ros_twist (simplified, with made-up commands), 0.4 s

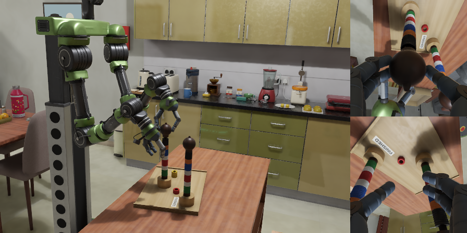R 519 -300 1030, 19 34 -92, -87 50 0, 42, tips 0 -30 145, 12 29 147, -12 29 147. L 521 -174 1109, 3 -39 -92, 100 9 0, 47, tips 0 31 145, 12 -33 146, -12 -32 146. Camera 922 -1560 1547, -24 94 -25, 97 26 3

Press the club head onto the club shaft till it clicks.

right_twist: {linear: {x: 0.000, y: 0.000, z: 0.000}, angular: {x: 0.00, y: 0.00, z: 0.00}}
right_gripper: {position: 0.042}
right_thumb: {thumb_x: 0.000, thumb_y: 0.000, thumb_z: 0.000}
right_index: {index_x: 0.000, index_y: 0.000, index_z: 0.000}
right_middle: {middle_x: 0.000, middle_y: 0.000, middle_z: 0.000}
left_twist: {linear: {x: 0.000, y: -0.002, z: -0.041}, angular: {x: 0.00, y: 0.00, z: 0.00}}
left_gripper: {position: 0.032}
left_thumb: {thumb_x: 0.000, thumb_y: 0.000, thumb_z: 0.000}
left_index: {index_x: 0.000, index_y: 0.000, index_z: 0.000}
left_middle: {middle_x: 0.000, middle_y: 0.000, middle_z: 0.000}
